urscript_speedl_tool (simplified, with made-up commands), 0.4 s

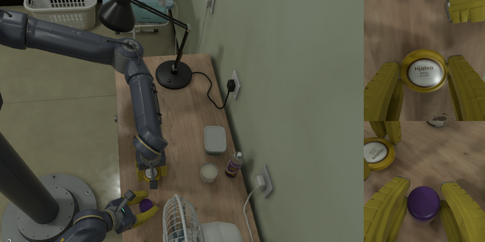R -42 1045 344, 66 57 49, 60 0 -80, 42. L -39 1047 458, 0 100 3, -97 1 -25, 62. Camera 1093, 6 84 55, 100 -7 0

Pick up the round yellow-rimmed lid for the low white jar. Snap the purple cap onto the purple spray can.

right: speedl(in_tool([0.087, -0.001, 0.006, -0.04, 0.00, 0.02]), a=5)
right: rq_move(189)
left: speedl(in_tool([-0.014, -0.087, -0.112, 0.04, -0.24, -0.61]), a=5)
left: rq_move(139)
